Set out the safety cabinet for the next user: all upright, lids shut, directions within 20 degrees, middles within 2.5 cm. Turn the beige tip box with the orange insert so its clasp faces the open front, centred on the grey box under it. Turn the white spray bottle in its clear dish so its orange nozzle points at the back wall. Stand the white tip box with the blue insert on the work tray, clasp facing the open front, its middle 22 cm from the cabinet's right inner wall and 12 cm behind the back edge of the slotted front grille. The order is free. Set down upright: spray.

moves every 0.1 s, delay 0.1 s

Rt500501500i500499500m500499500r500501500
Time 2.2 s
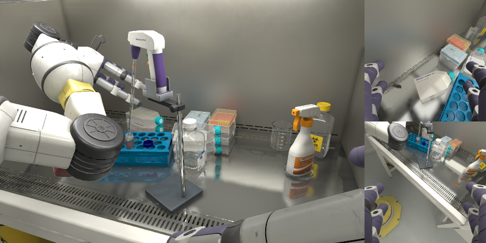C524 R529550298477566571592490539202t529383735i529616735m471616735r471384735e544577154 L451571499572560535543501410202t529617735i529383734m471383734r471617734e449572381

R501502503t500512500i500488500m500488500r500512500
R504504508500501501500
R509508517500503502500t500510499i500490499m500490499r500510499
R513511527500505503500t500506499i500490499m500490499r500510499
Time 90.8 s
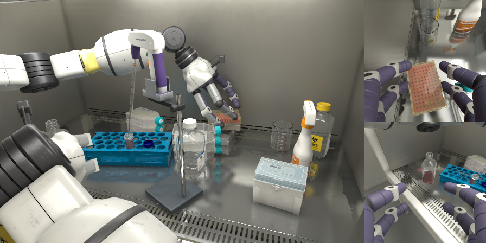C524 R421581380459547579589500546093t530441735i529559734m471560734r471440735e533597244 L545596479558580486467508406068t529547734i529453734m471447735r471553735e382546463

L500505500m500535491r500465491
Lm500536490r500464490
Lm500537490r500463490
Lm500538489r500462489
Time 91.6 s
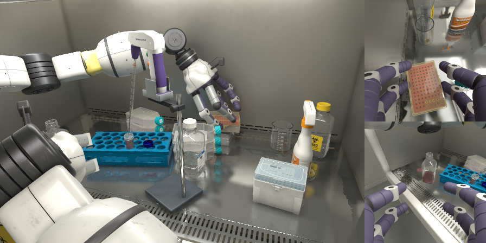C524 R421581380459547579589500546093t530441735i529559734m471560734r471440735e533597244 L544597479557580483462508408068t529547734i529453734m471447735r471553735e383546463

Lt500508500i500492501m500536489r500464490
L500500500t500514500i500486500m500529490r500472491
Li500488500m500527491r500473491
Lm500526492r500474492
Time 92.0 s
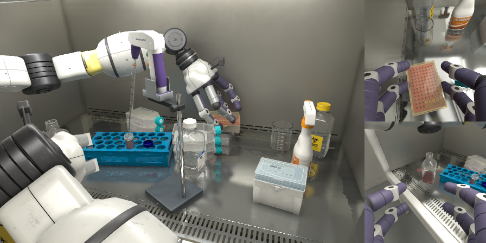C524 R421581380459547579589500546093t530441735i529559734m471560734r471440735e533597244 L544598479557580482461508408083t529555735i529446735m471447734r471553735e384546463

Lm500524493r500476493
Lm500523494r500477494
Lm500522495r500478495
Lm500520496r500480496
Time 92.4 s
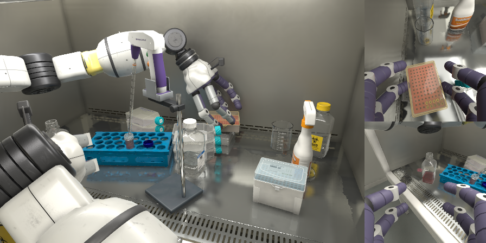C524 R421581380459547579589500546093t530441735i529559734m471560734r471440735e533597244 L544598479557580482461508408095t529560734i529440734m471447733r471553733e384546463

Lm500519497r500481497
Lm500517497r500482497
Lm500516498r500484498
Lm500515498r500485498
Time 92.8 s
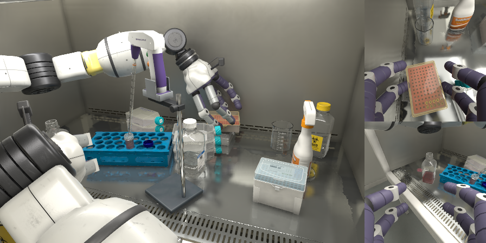C524 R421581380459547579589500546093t530441735i529559734m471560734r471440735e533597244 L544598479557580482461508408095t529560734i529440734m471447733r471554733e384546463

Lm500513498r500486498
Lm500512499r500487499
L500500500m500511499r500489499
Lm500510499r500490499
